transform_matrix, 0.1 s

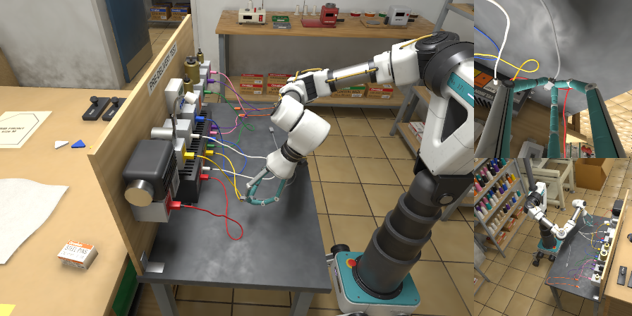R 539 37 84, 46 -2 -89, 4 100 0, 9, tips 0 -17 199, 4 7 197, -4 7 197. Base. Camera 561 629 740, 3 -77 -64, -100 -4 1
matrix: -0.890 0.035 0.455 0.539 0.030 0.999 -0.018 0.037 -0.456 -0.003 -0.890 0.084; gripper: 0.009; thumb: 0.000 -0.017 0.199; index: 0.004 0.007 0.197; middle: -0.004 0.007 0.197
base: 0.000 0.000 0.000

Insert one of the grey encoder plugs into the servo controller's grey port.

matrix: -0.871 0.036 0.490 0.589 0.032 0.999 -0.017 0.033 -0.490 0.001 -0.872 0.075; gripper: 0.022; thumb: 0.000 0.008 0.189; index: -0.019 -0.010 0.184; middle: 0.019 -0.011 0.184
